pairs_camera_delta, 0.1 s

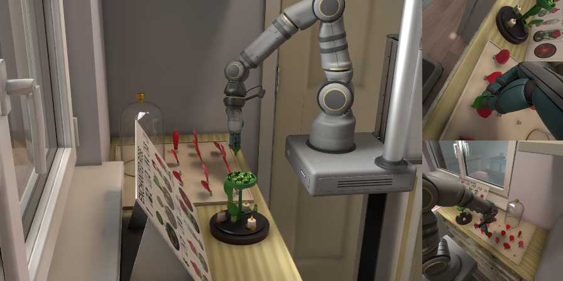R 76 10 1611, 3 75 66, -17 66 -74, 0, tips 12 35 104, 19 44 105, 3 46 105. Base. Camera 711, 1 -93 -37

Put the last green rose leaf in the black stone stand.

position x=+19 y=+19 z=-60 rotation rx=+0.3 ry=-19.5 rz=-7.7 thumb thumb_x=+2 thumb_y=+12 thumb_z=-5 index index_x=-1 index_y=-7 index_z=-3 middle middle_x=+0 middle_y=-3 middle_z=-1 | base forward=+0 left=+0 turn_left=+0.0
